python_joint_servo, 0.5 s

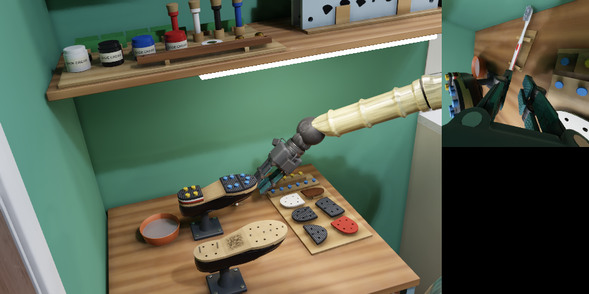R joints 126 20 46 91 -8 -32 27, 827 107 78, 12 71 -70, -12 -68 -72, 24. Torso joints 401. Base. Camera -200 464 792, 86 -20 -46, -28 -96 -10
arm.servo_j([2.201, 0.347, 0.809, 1.588, -0.133, -0.555, 0.471])
arm.gripper.move(0.024)
torso.move(0.401)
base.move(0.000, 0.000, 0.000)

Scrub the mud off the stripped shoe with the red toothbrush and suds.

arm.servo_j([2.087, 0.428, 0.925, 1.639, -0.109, -0.440, 0.371])
